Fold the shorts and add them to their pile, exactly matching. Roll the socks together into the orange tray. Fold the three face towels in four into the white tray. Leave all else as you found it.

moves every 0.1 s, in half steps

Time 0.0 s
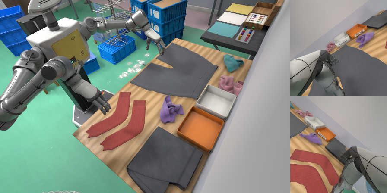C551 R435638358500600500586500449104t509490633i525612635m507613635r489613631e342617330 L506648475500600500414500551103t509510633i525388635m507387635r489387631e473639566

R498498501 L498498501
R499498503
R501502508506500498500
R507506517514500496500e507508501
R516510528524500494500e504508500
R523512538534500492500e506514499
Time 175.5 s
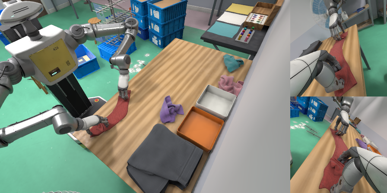C551 R418691352502600501577498564082t511503634i524600635m506601636r488600632e317629306 L451691416500600498506502600031t515471632i524424634m506422634r488422631e465628528

Ri500498500 Lt499502501m500503501r500506500
Rm500496500 Lt499503501i500501500
Lt499503501r500503500
R498490501i500499500m500496500 L498492501m500502500r500502500
R498480501 L499484503r500502500
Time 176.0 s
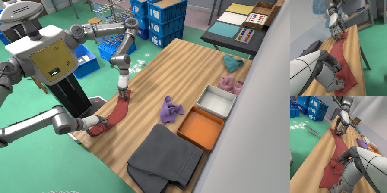C551 R418690352501600501577498564080t511503634i525599635m506599635r488600632e317628306 L451690416500600498506502600032t515473633i524425635m506424635r488429631e465628528

R498468501 L499474503
R499460503m500501500 L498466501t500501500r500501500
R499460503m500502500 L497460499t499503500i501496501m500496500r500491500e503472497
R498466501i500499500m500501500 L498460501t500502500i501497500m500497500r500492500e503468497
R497476499t500502500m500499500r500497499 L503460503500498500500t499504500i500495500m500495500r500490500
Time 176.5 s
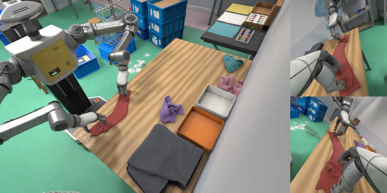C551 R418683352501600501577499564079t511503634i524598635m506598636r488600632e316624305 L451683416500600498506502600036t514476634i525424635m506423635r488425631e465621529

R497482497500502500500t500507500i500496500m500497499r500498499 L509460507t500501500i500499500m500499500r500497500
R492486497t500501500i500499500m500499500 L520456511500496500500t499504500i500496500m500496500r500496500
R489488496500504500500t500503500i500497500m500499500r500499500 L531454517502492499500t500501500i500499500m500499500r500499500
R486490493500506500500t500499500i501500500e491488500 L540452522502490499500t499504500i500496500m500496500r500496500
R484490489501506502500i500499500m500499500r500498500 L548450525500490500500t500501500i500499500m500499500r500499500
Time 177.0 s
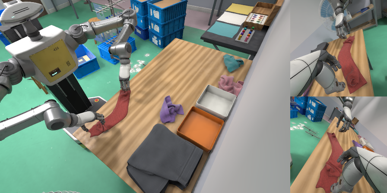C551 R416679350501600501579499561073t511507634i525595635m506596635r488597631e314621305 L458671419500600499500501600044t514480634i525419635m506419635r488418631e463613533

R482490488500508500500t500500499 L553452527500490500500t499504500i500496500m500496500r500496500
R480492489500508500500t500501500i500499500m500499500 L556452528503488501500t500501500i500499500m500499500r500499500
R480494489498508501500t500502500i500498500r500499500 L556452528502488499500t499504500i500496500m500496500r500496500
R482494488498508501500t500507500i500495500m500497500r500498500 L556454528502488499500t500501500i500499500m500499500r500499500
R484494489500506500500t500502500i500499500m500498500 L553460527502488499500t499504500i500496500m500496500r500496500
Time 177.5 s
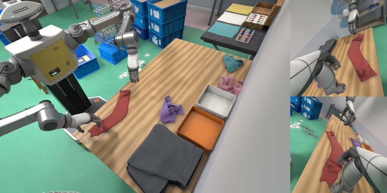C551 R412677347501600500583500556070t512508634i525593635m506595635r488595631e308619305 L471660425500600499491501600052t513483634i525415635m506415635r488414631e459604539

R485494491500506500500t500505500i500497500m500498500r500498500 L548464525500490500500t500501500i500499500m500499500r500499500
R486494493t500499500i500501500 L537470519500492500500t499503500i500497500m500497500r500497500
R489496494501504502500m500499500 L529474516502494499500
Ri500501500 L517484510
hold
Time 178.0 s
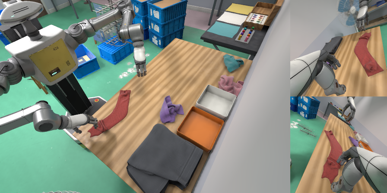C551 R409676345500600500585500553065t512511634i525592635m506592635r488593631e305618305 L482652431500600500484500599058t513486634i525412635m506411635r488411631e457601541

R498498501
hold
Rt500501500i500499500m500499500r500499500
R499502503t500503500r500497500
R502508504499500498500t500508500i500496500m500498500r500495500
R503514507t500502500i500498500m500498500r500498500
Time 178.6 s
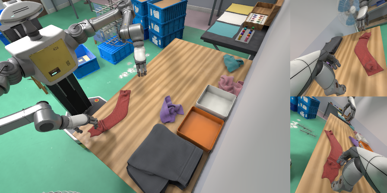C551 R409677345500600500585500553061t513514634i525590635m506591635r489590631e305618305 L482652431500600500484500599059t512487634i525412635m506411635r488411631e458601541

R505516511501498497500t500501500m500499500r500497500
R506518513t500506500i500496500m500497500r500497500
R506520513501498497500t500502500i500498500r500498500
R506522513501498497500t500503500i500495500m500495500r500496500
R505522511501498497500t500501500i500495500m500495500r500496500
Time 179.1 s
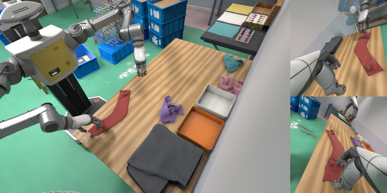C551 R411683349502600501584498554051t513518634i525585635m506586635r489585631e307622305 L482652431500600500484500599059t512487634i525412635m506411635r488411631e458601541

R505522511501498497500t500503500i500495500m500495500r500495500
R504522509t500502500i500499500m500499500r500496500
R503520507501498497500t500508499i500496499m500498499r500496500
R502516506t500501500i500498500m500497500r500499500
R499514503i500499500m500499500r500498500
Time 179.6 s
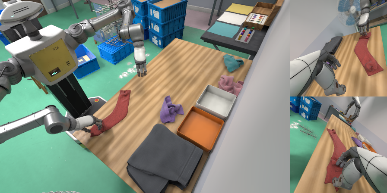C551 R413688350503600502583496555041t514523634i525580635m506581635r489580631e309627305 L482652431500600500484500599059t512487634i525412635m506411635r488411631e458601541

R498512501t500506499i500496500m500498500r500496500
R498512501t500501500i500499500m500498500r500499500
R499510503t500504500i500498500r500498500
R498508501t499497500i500501500r500502500
R498506501t500498500
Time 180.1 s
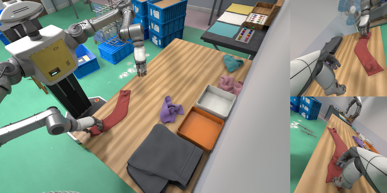C551 R413691350503600502583496555037t514525634i525578635m506579635r489577631e309629305 L482652431500600500484500599059t512487634i525412635m506411635r488411631e458601541

R498504501
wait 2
R498502501t500501500i500499500m500498500r500498500
R501502502t500503500m500499500r500495500
R502502504t500500501i500500501r500499500
R502500504t500503501i500497501m500497501r500498500
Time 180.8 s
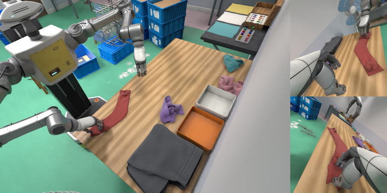C551 R413691351504600502583496555036t514524634i524577635m506577635r489576631e309629305 L482652431500600500484500599059t512487634i525412635m506411635r488411631e458601541

R503502503t501504500i500496500m500496500r500497500
R503502503502500499500t501506500i500494500m500496501r500496500
R502502504t501505500m500495500r500496500
R502502504t500504499i500498499m501500500r500495500
R502502504t500501500i500498500m500499500r500499500
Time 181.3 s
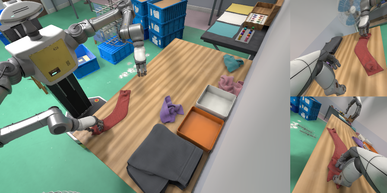C551 R415691352504600503583495555024t515531634i524570635m507571635r489570631e310630305 L482652431500600500484500599059t512487634i525412635m506411635r488411631e458601541

R502502504501500497500t500503500i500496500m500496500r500498500
R502502504r500497500
R502502504t501504500i500495500m500496501r500496500
R503502503502500499500t501504500i500495500m500496500r500496500
R503502503t501504500i500495500m500495500r500496500
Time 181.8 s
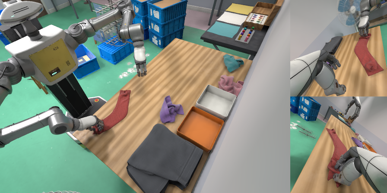C551 R416691352506600504583493555013t516535634i524563636m506565635r489565631e311631305 L482652431500600500484500599059t512487634i525412635m506411635r488411631e458601541

R502502504501500497500t501504500i500495500m500495500r500496500
R502502504t501504500i500495500m500496500r500496500
Rt501504500i500494500m500495500r500496500
Rt501504500i500494500m500495500r500495500
Rt501505500i500494499m500495500r500495500
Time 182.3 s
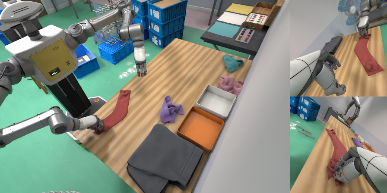C551 R417691353507600504583492555003t517539635i525557636m506559635r489559631e311631306 L482652431500600500484500599059t512487634i525412635m506411635r488411631e458601541

Rt501506500i500494498m500495500r500495500
Rt501505500m500495500r500495500
Rt501507498m500498499r500495500
Rt502515495i498492497m500495498
Rt503521493i497488496m499494497
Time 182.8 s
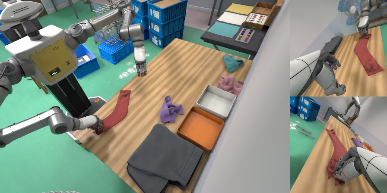C551 R417691353507600504583492555000t517540635i526555636m507558636r489552631e311631306 L482652431500600500484500599059t512487634i525412635m506411635r488411631e458601541

Rt503522492i496487495m499493497
Rt503522492i496488495
Rt503522492
Rt503522492
R498498501t503522492
R498494501499500503500t503522492
R501488502496500506500t503522492
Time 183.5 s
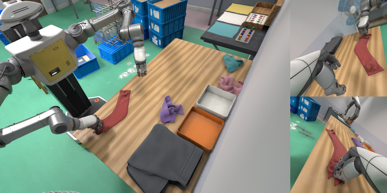C551 R416690353506600504583493555000t517540635i526554636m506557636r489551631e312631305 L482652431500600500484500599059t512487634i525412635m506411635r488411631e458601541

R501482502494500507500t503522492e522480499
R502480504494500507500t503522492e519476498
R502480504495500509500t503522492
R505482507496500511500t503522492
R508484508494500511500t503522492
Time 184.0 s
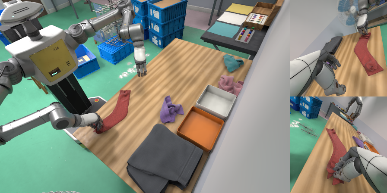C551 R417686353499600499583501555000t517540635i526554636m506557636r489551631e317626305 L482652431500600500484500599059t512487634i525412635m506411635r488411631e457601541

R509486511490498513500t503522492
R511484510488496514500t503522492
R514484513489496516500t503522492
R516486513489498516500t503522492
R518490516487498516500t503522492
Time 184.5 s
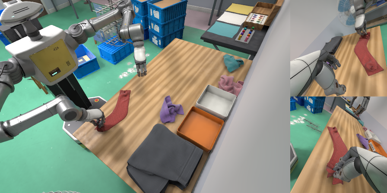C551 R420683356486599490581517556000t517540635i526554636m506557636r489551631e329621307 L482652431500600500484500599059t512487634i525412635m506411635r488411631e458601541

R518494516487498516500t503522492
R518498516487496516500t503522492
R521500517487496516500t503522492
R521504519486496519500t503522492
R524506520486496519500t503522492
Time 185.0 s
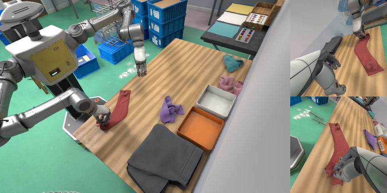C551 R425683359473594480576533556000t517540635i526554636m506556636r489551631e345618313 L482652431500600500484500599059t512487634i525412635m506411635r488411631e457601541

R523506518487496516500t503522492
R518508516488498514500t503522492
R514510513490498511500t503522492
R512512512490500511500t503522492
R508516509491500510500t503522492
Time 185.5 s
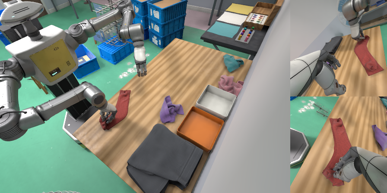C551 R430685363460586469568551553000t517540635i526554636m506556636r489551631e359617320 L482652431500600500484500599059t512487634i525412635m506411635r488411631e457601541

R508516508493500509500t503522492
R507514506494500507500t503522492
R505512507495500504500t503522492
Rt503522492
Rt503522492
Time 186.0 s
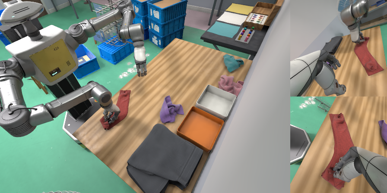C551 R432689365455582465565557550000t517540635i526554636m506556635r489551631e365618325 L482652431500600500484500599059t512487634i525412635m506411635r488411631e457601541

R497498499500500500500t502521492
Rt502521492
Rt502521492
Rt502521492
Rt502521492
Rt502521492
Rt502521492
Rt502520493i497489496m500496498
Rt501513496i498494498m500499499r500504500
Rt500504498i499502499m501503500r500508500
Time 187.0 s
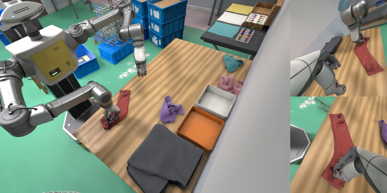C551 R432689365454582465565557550000t517541635i526554636m506555635r489552631e365618325 L482652431500600500484500599059t512487634i525412635m506411635r488411631e457601541

Rt500500499i500509501m501505500r500508500
Ri500511501m500505500r500506500
Ri500512500m500504500
Ri500506499m500501500
Ri500498499
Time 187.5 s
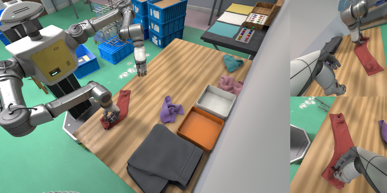C551 R432689365454582465565557550006t517541634i525564636m506561635r489561631e365618325 L482652431500600500484500599059t512487634i525412635m506411635r488411631e457601541

Rt500498500i500497499m500501500r500502500
hold
Rt499497500i500502500m500503500r500503500
hold
Rt500497500i500503500m500503500r500503500
Rm500503501
R498496501t500498500i500503500m500504501r500502500
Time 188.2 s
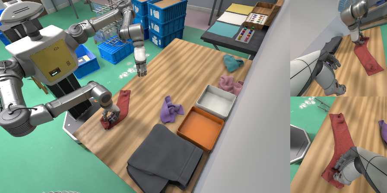C551 R432689365454582465565557550013t516536634i525565635m507565635r489566631e365618325 L482652431500600500484500599059t512487634i525412635m506411635r488411631e457601541

Rt500498500m500504501r500502500
Rt500497500i500503500m500505500r500503500
Rm500505500
R497498499i500502500
Rt500499500
R497496499t500498500i500502500m500504501r500501500
